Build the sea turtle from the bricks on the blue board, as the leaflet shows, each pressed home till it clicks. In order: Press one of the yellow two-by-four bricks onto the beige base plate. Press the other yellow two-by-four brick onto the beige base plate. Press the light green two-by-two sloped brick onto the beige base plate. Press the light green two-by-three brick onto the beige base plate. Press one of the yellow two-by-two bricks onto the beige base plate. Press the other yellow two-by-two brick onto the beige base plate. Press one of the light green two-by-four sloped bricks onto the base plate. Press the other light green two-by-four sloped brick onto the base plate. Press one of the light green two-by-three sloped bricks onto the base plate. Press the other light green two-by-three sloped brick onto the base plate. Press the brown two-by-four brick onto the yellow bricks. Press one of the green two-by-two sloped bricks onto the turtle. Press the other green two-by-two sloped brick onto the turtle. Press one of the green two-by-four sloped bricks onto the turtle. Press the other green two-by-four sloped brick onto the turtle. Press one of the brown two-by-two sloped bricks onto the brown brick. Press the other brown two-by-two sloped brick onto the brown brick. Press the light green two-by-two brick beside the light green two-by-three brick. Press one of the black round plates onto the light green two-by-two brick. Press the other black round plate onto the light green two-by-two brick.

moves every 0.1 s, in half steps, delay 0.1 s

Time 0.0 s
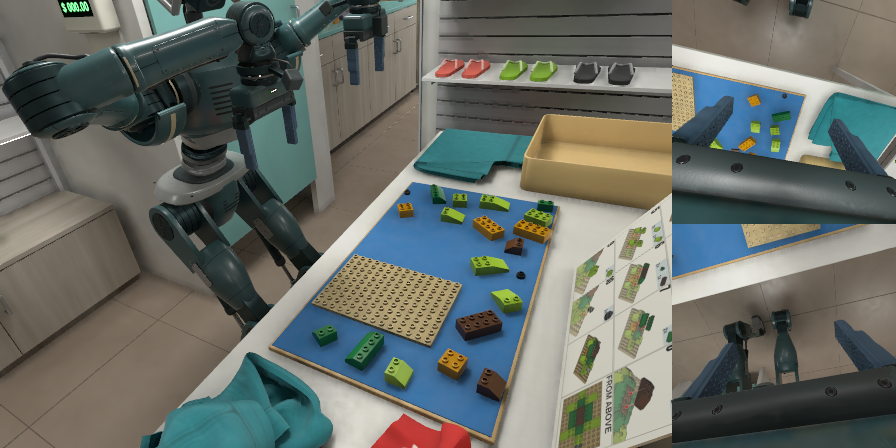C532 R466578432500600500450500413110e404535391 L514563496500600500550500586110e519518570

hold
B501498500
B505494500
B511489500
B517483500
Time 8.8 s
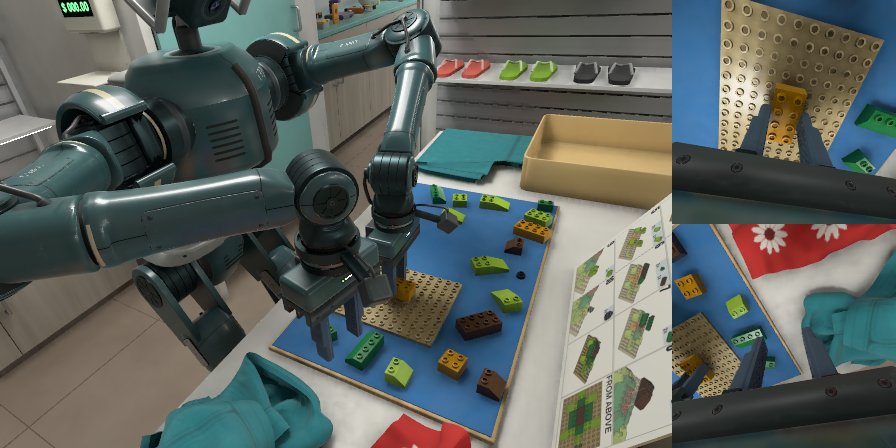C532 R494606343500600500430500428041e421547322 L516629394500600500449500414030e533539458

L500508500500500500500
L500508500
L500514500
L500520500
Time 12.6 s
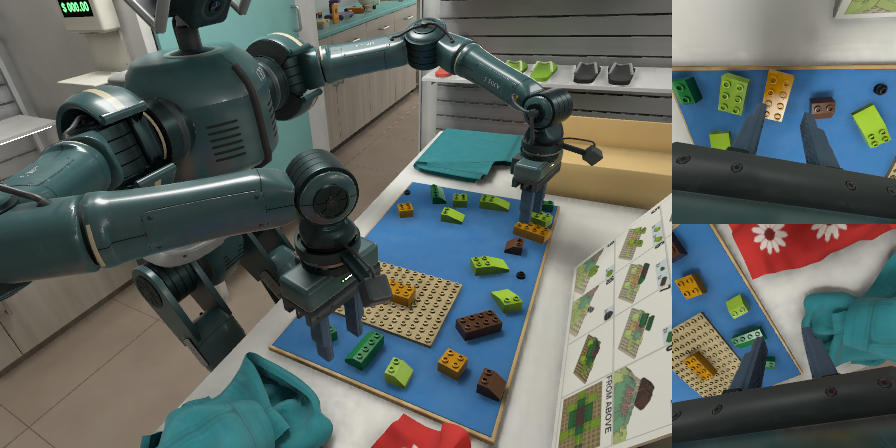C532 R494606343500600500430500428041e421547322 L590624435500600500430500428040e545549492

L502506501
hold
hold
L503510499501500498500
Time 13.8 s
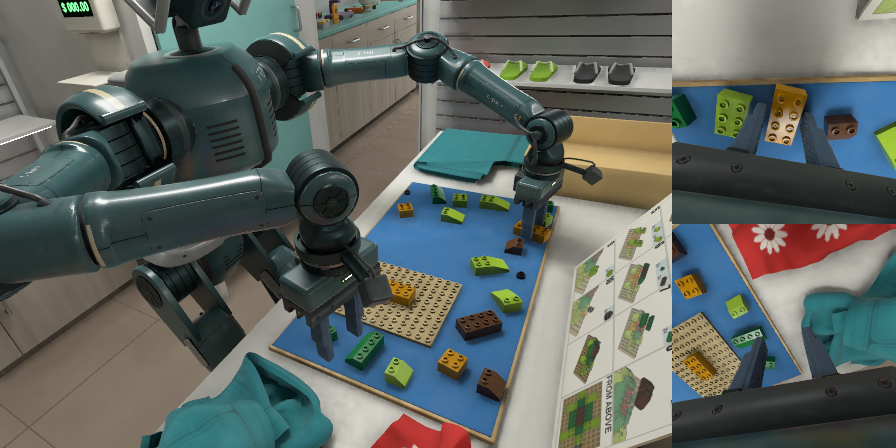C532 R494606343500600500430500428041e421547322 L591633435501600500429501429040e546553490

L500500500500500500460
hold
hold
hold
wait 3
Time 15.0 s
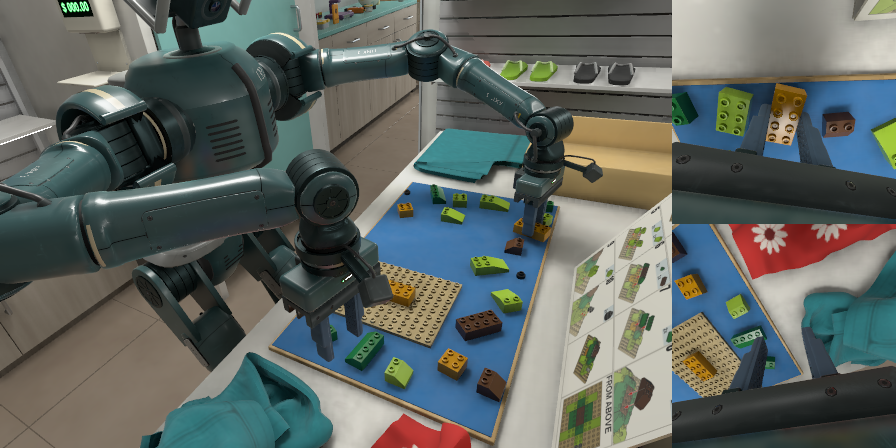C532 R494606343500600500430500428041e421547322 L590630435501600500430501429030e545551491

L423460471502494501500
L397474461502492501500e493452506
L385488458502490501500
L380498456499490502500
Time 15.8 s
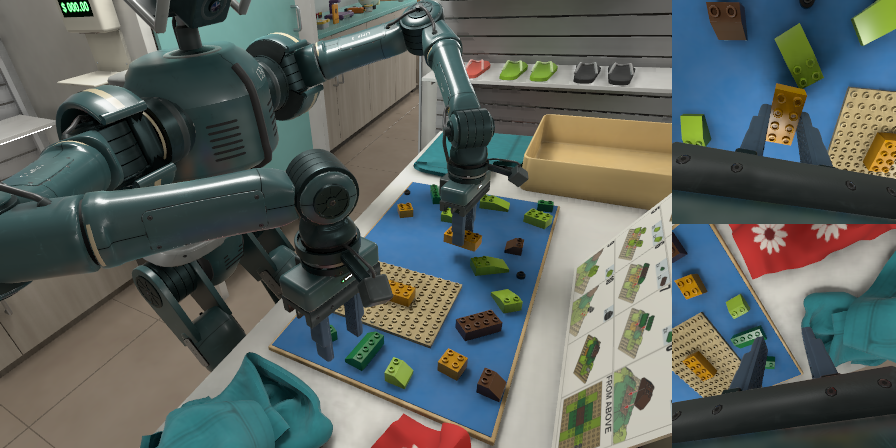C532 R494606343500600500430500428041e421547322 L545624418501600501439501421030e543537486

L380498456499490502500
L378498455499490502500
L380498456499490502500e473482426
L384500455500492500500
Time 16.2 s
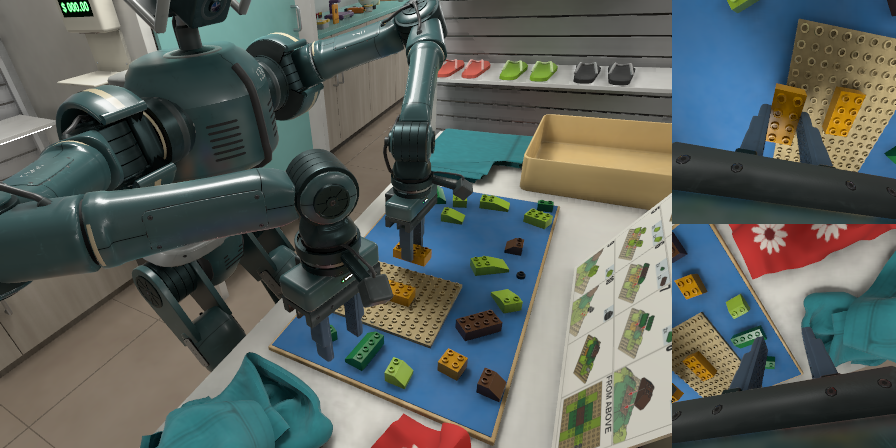C532 R494606343500600500430500428041e421547322 L520623409501600501445501417030e538534473

L395504460500492500500
L423510471499494502500
L455514484
L481510493
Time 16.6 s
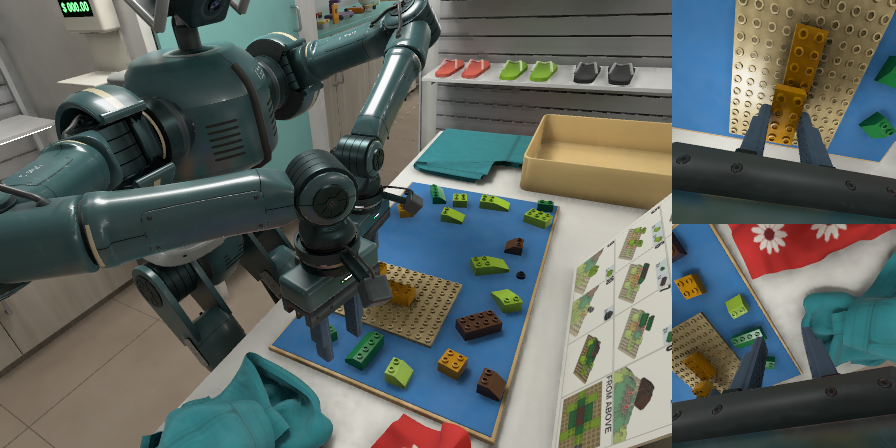C532 R494606343500600500430500428041e421547322 L503625403500600501448501414030e533533461

hold
hold
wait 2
L500504500
L500508500
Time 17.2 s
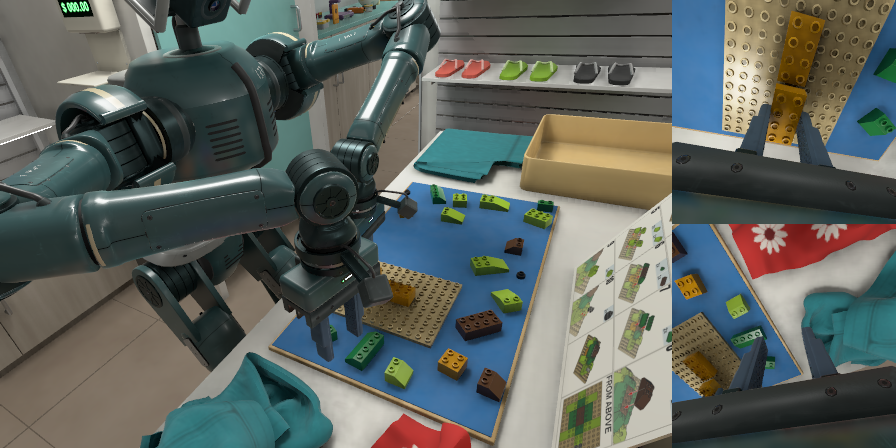C532 R494606343500600500430500428041e421547322 L502625402500600501448501414030e533534460

L500514500
L500516500
L501516498
L503514499
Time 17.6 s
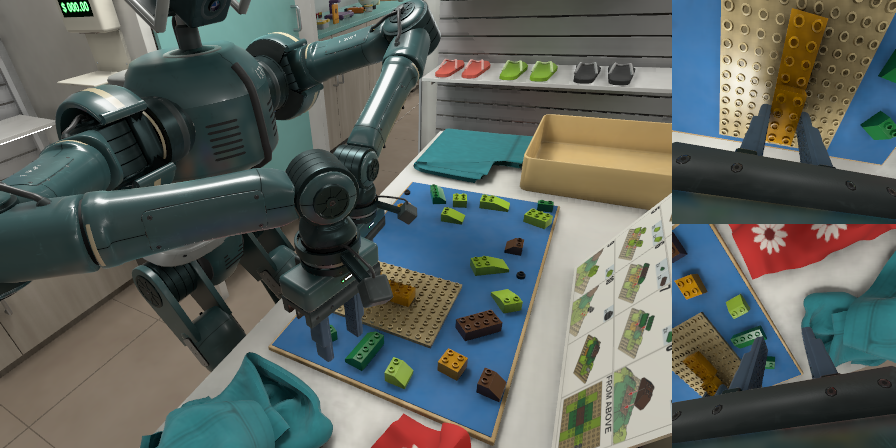C532 R494606343500600500430500428041e421547322 L502628402500600501448501414030e533536459

L502510501
L500506500
L500506500
L500508500
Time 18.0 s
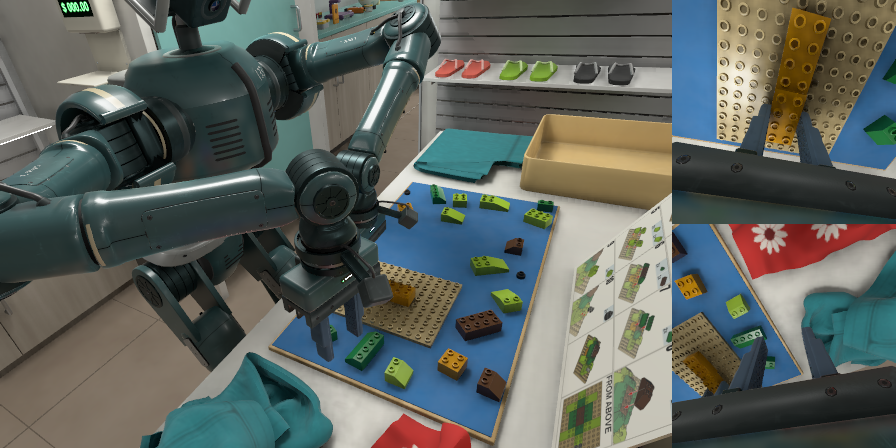C532 R494606343500600500430500428041e421547322 L503630402500600501448501414030e533537459

L500514500
L500522500
L500528500500500500500
L500532500
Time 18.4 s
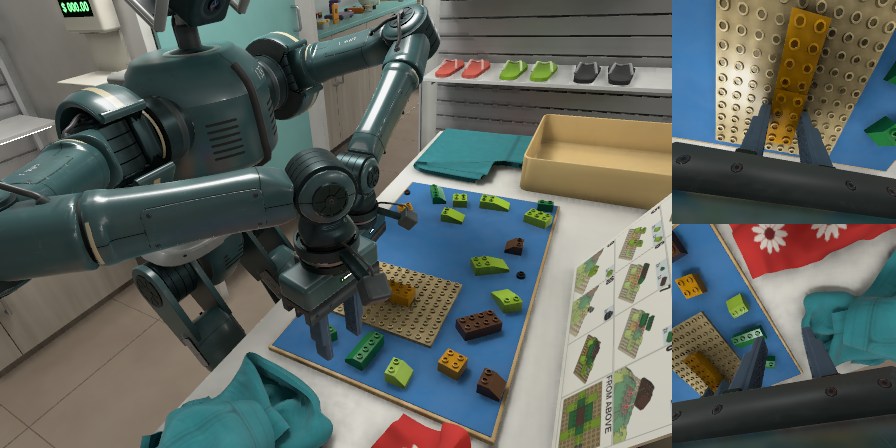C532 R494606343500600500430500428041e421547322 L503631402501600500448501414030e533537458

L500530500
L500528500
L500516500
L500506500
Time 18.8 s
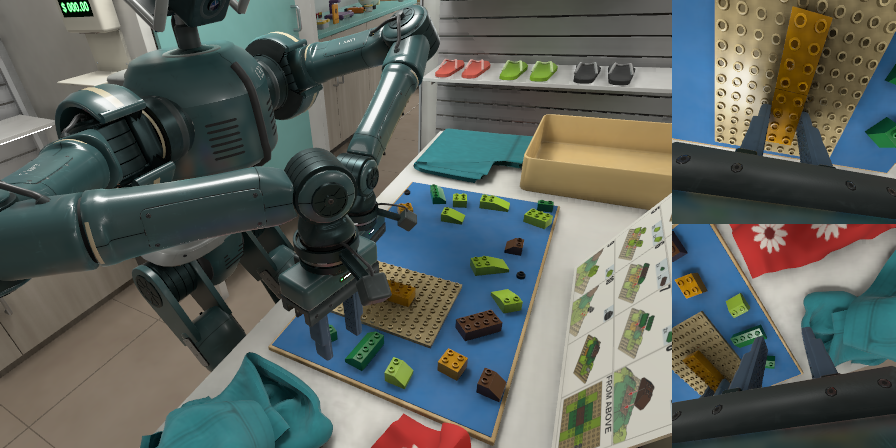C532 R494606343500600500430500428041e421547322 L503631402501600500448501414030e533537458

L500504500
hold
hold
hold
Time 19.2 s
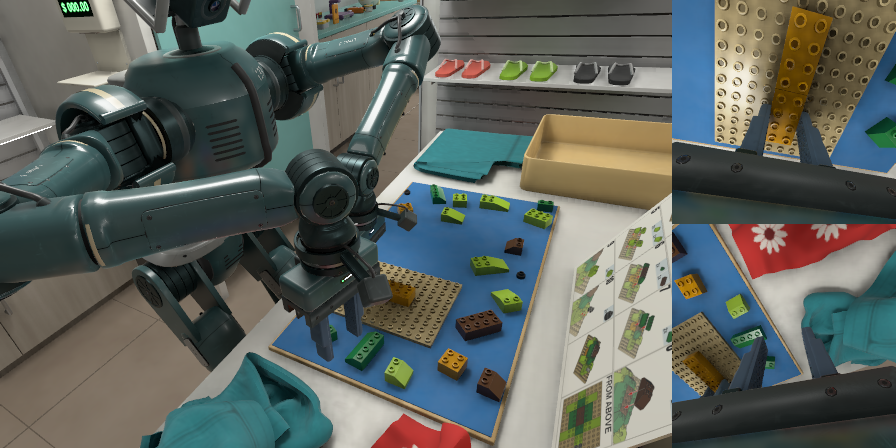C532 R494606343500600500430500428041e421547322 L503631402501600500448501414030e533537458

L500500500500500500500
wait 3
L500500500500500500510
hold
hold
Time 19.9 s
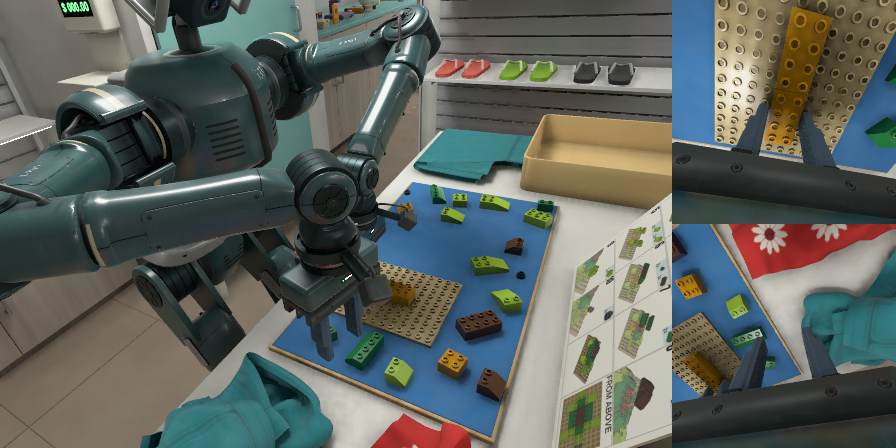C532 R494606343500600500430500428041e421547322 L503631402501600500448501414040e533537458

hold
hold
R509506504500498500500 L500486500
R521516512499494502500 L502468501
R544534525499486502500 L518442508501502498500
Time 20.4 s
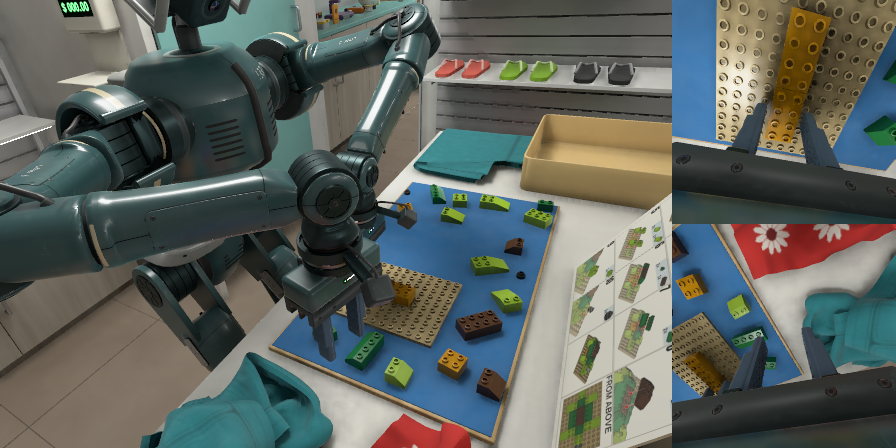C532 R496607344500600500432500427041e424547322 L503628402501600500448501414040e533535459

R566550535500480500500 L540426518501504498500
R573564538500476500500 L575442534500508500500
R566572535500476500500 L603478549501510503500
R545566523498482499500 L619502557502510501500
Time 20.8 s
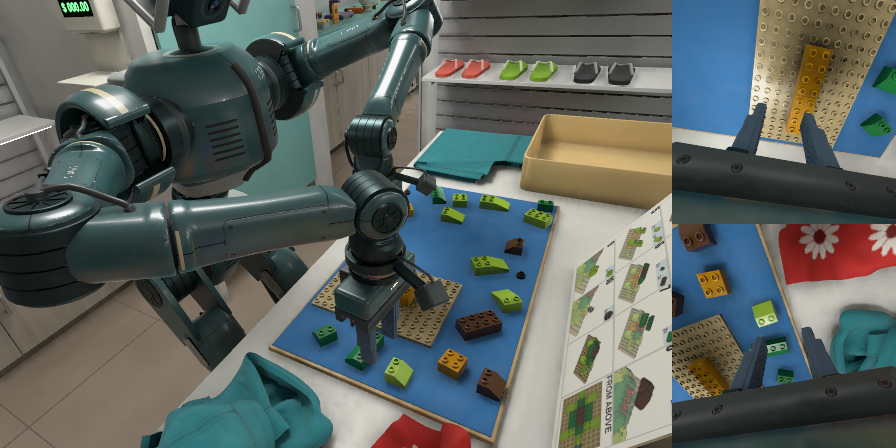C532 R509620351499600500444500417041e440552326 L517617409501600500444501417040e538531473

R522548510498490499500 L621508558500510500500
R506526501 L620506555500510500500
L622506556500510500500
L622508556501510498500e510516560
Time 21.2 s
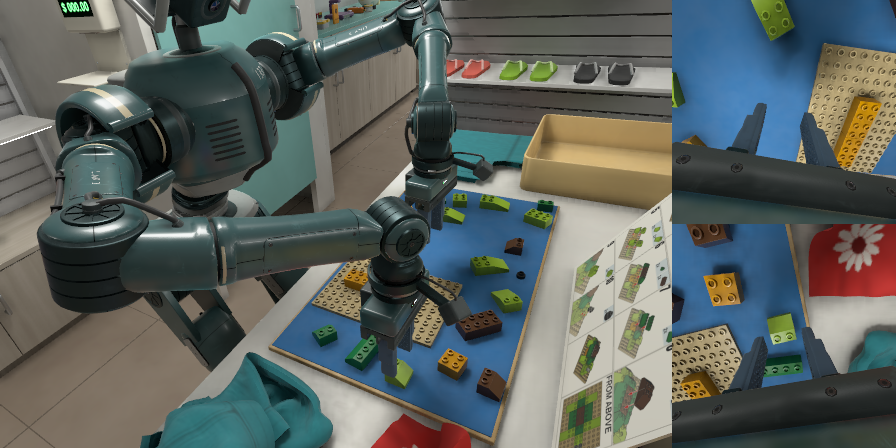C532 R512626352499600499448499415041e443555328 L542618421500600500438500421040e543535490

L621508558501510498500e506516549
L621506558500512500500e505520542
L622506556500512500500
L620506555500510500500
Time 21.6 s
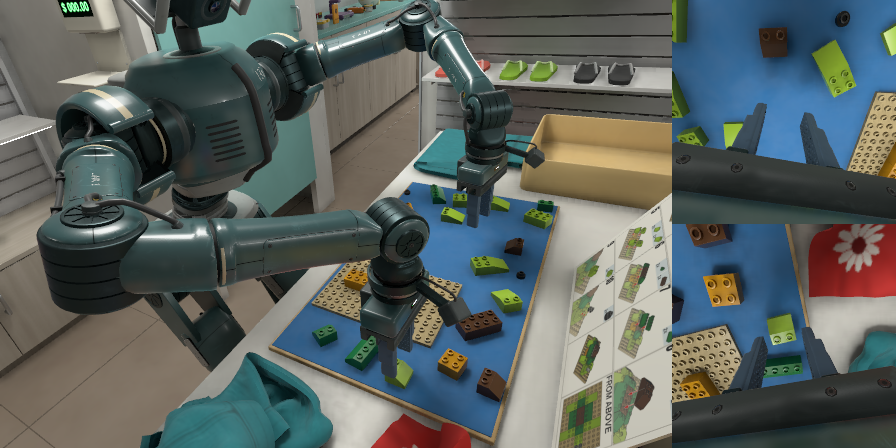C532 R512626352500600499448499415041e443555327 L568620433500600500432500426040e544540499

L620506555501510498500
L615508555501510498500
L609510550500510500500
L582516538
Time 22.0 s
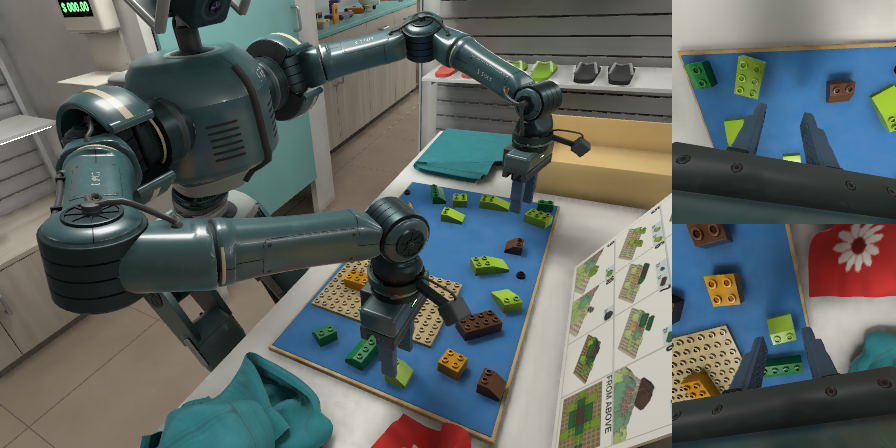C532 R512626352500600499448499415041e443555327 L592622444500600501428500431040e545547499

L549522523501504498500
L521516507
hold
L501500498
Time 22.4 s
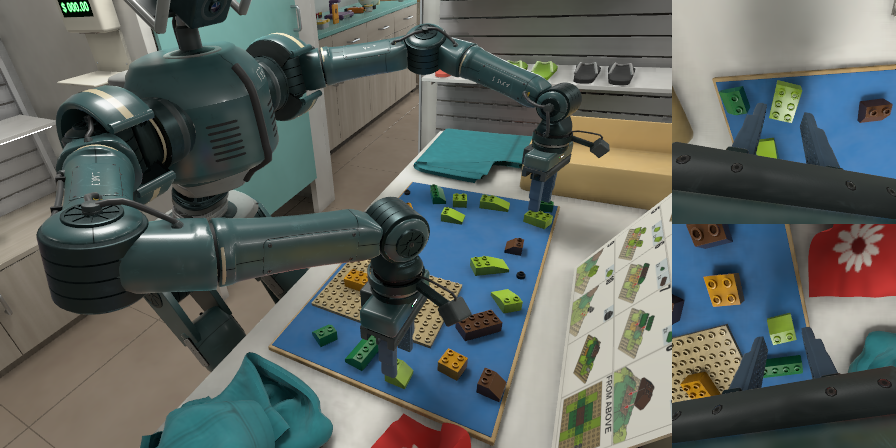C532 R512626352500600499448499415041e443555327 L598625447500600501426501432040e546550497

hold
hold
R501508503503498499500
R503518503503496499500
R504526502
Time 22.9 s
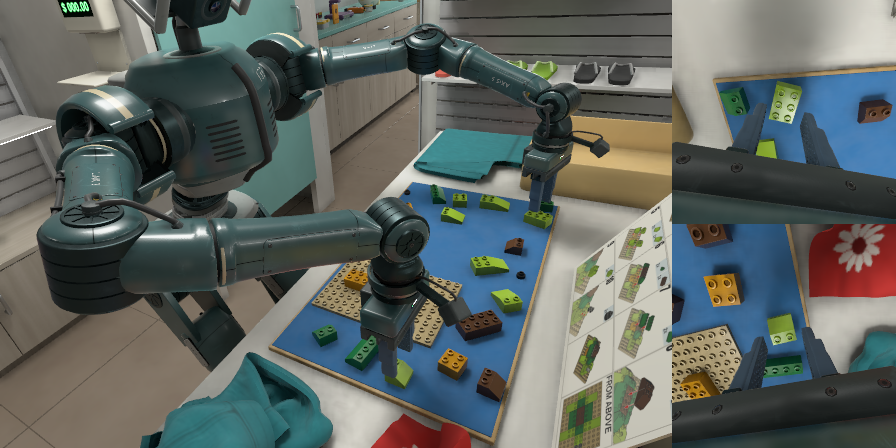C532 R512627353500600500448500414041e443556327 L598625447500600501426501432040e546550497

R502530501500498500500
R500526500
R500518500e502500501
R502510501
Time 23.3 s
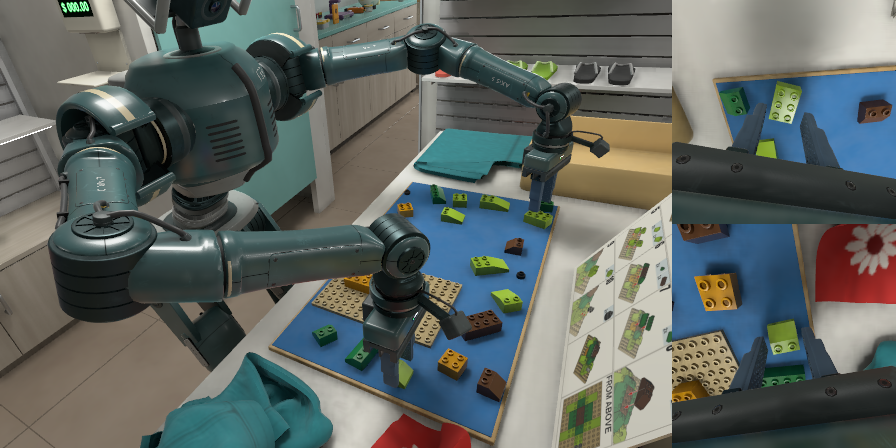C532 R513633353500600500450500414041e444558328 L598625447500600501426501432040e546550497

hold
hold
hold
R499500502500500500460
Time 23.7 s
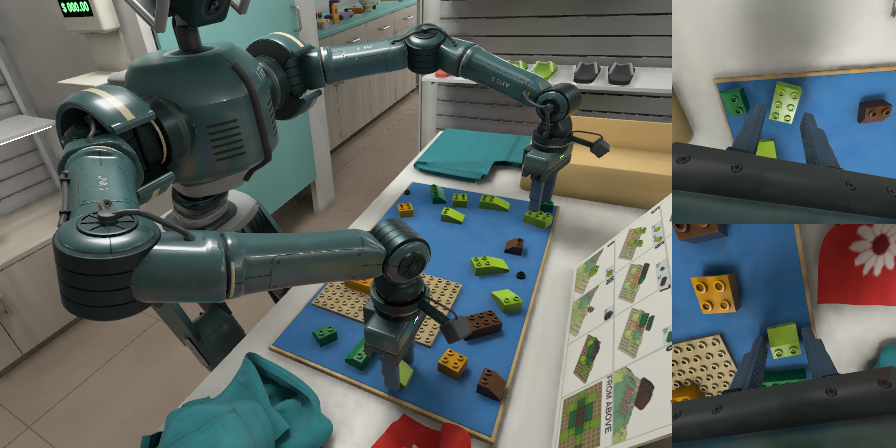C532 R513634353500600500450500414041e444558328 L598625447500600501426501432040e546550497

hold
R500500500
hold
R499494502500502500500
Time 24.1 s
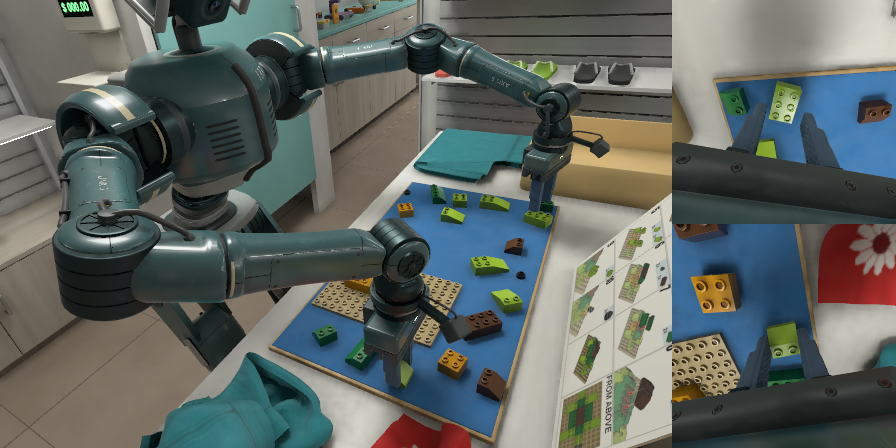C532 R513634353500600500450500414030e444558328 L598625447500600501426501432040e546550497

R497476505500508500500
R493462515500524500500
R488460532500552500500
R483470547500576500500
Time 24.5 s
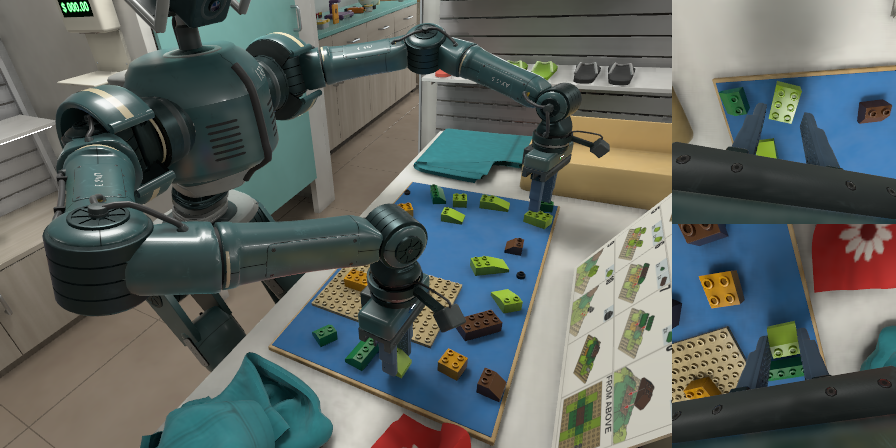C532 R511627356500600500434500425030e443555328 L598625447500600501426501432040e546550497

R479480554500588500500
R479490556500592500500
R479498556500594500500e507494503
R479500556500594500500e511494505
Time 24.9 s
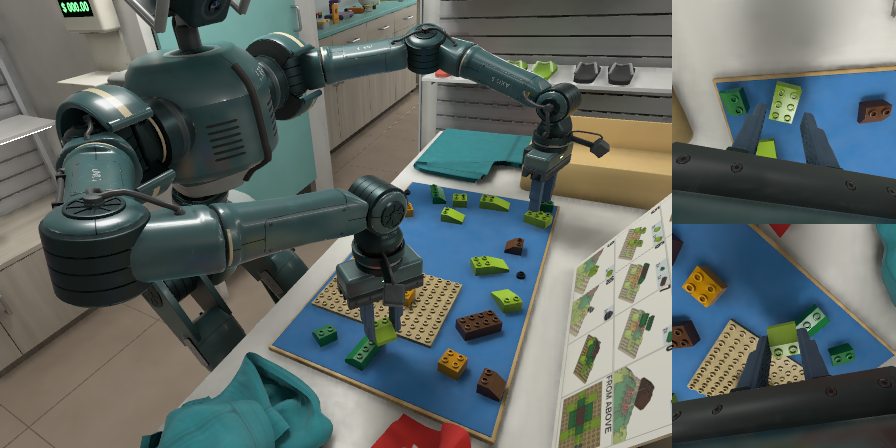C532 R507625368500600500402500480030e445553328 L598625447500600501426501432040e546550497

R479500556501594498500e516494509
R479498554501594498500
R479498554502594501500
R479498556502594501500
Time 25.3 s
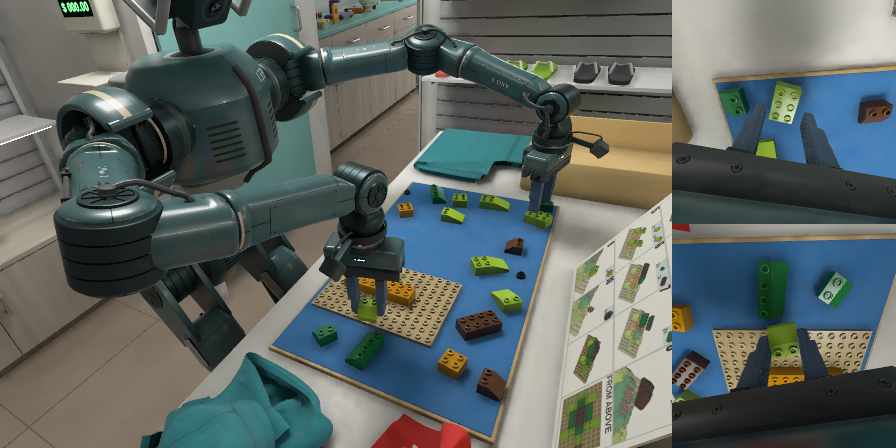C532 R503624379500600500411500546030e448553330 L598625447500600501426501432040e546550497

R479500556500594500500
R479498556500594500500
R479498556501594498500
R479500556501594498500e526496516
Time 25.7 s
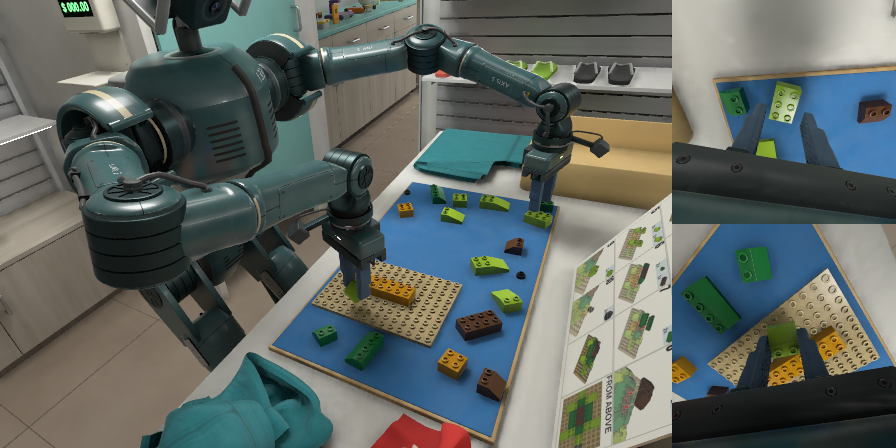C532 R498624391500600500459500591030e453553333 L598625447500600501426501432040e546550497

R479500554500594500500
R479500554500592500500
R479502554502590501500
R481504551503580499500
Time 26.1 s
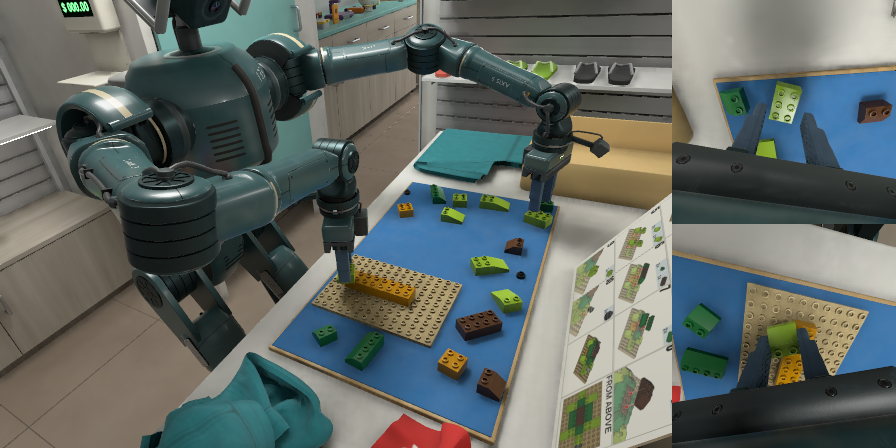C532 R493624403500600500523500597030e459553337 L598625447500600501426501432040e546550497

R485510542501558498500
R489514528500536500500
hold
hold
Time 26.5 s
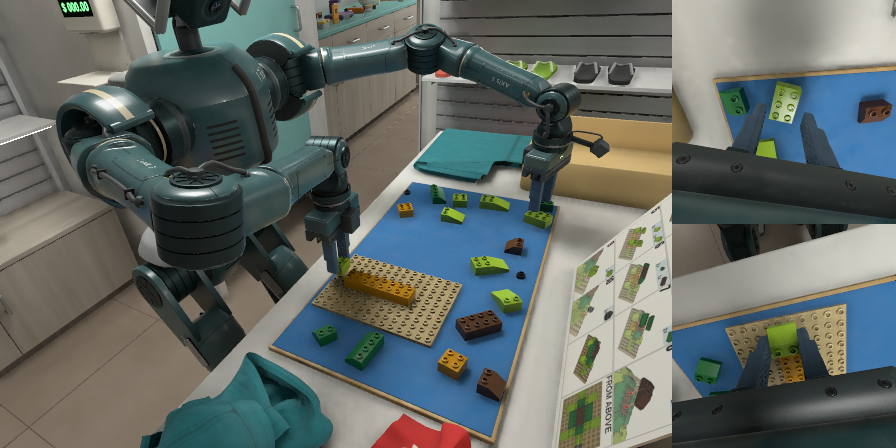C532 R491626409500600500551500586030e463556341 L598625447500600501426501432040e546550497

R500500500
hold
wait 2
R503502499500502500500
R503506499503502499500
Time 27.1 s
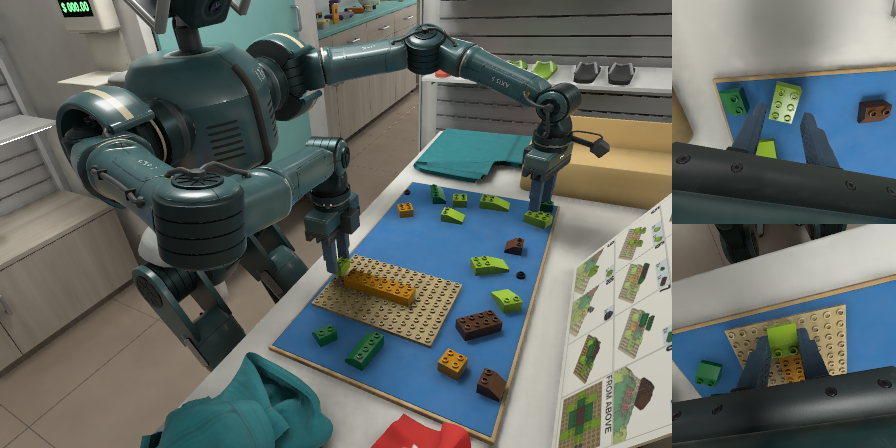C532 R491626409500600500551500586030e463556341 L598625447500600501426501432040e546550497

R503512499
R501516498
R502516501
R502514501
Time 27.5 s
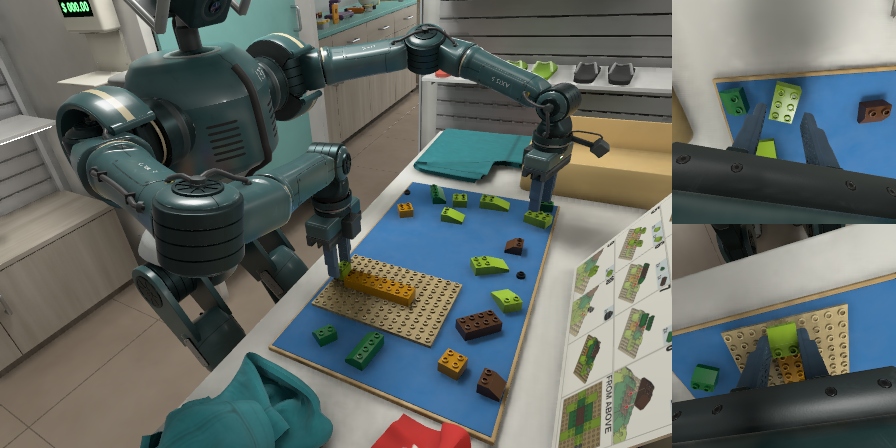C532 R492629409500600501551499586030e463558340 L598625447500600501426501432040e546550497

R502510501
R500506500
R500506500
R500508500 L500502500
